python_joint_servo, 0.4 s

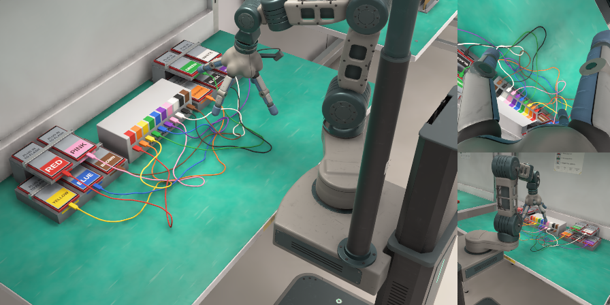R joints 60 -77 -12 122 6 60 -78, 440 -72 210, 18 0 -98, 0 100 0, 160, tips 0 -93 157, 124 0 138, 0 94 157, -124 0 138. Torso joints 556. Base. Camera -368 1107 1201, 44 -63 -64, -82 -58 0
arm.servo_j([1.045, -1.352, -0.212, 2.132, 0.107, 1.051, -1.362])
arm.gripper.move(0.160)
arm.move_thumb(0.000, -0.093, 0.157)
arm.move_index(0.124, 0.000, 0.138)
arm.move_middle(0.000, 0.094, 0.157)
arm.move_ring(-0.124, 0.000, 0.138)
torso.move(0.556)
base.move(0.000, 0.000, 0.000)

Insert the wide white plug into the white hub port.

finish()
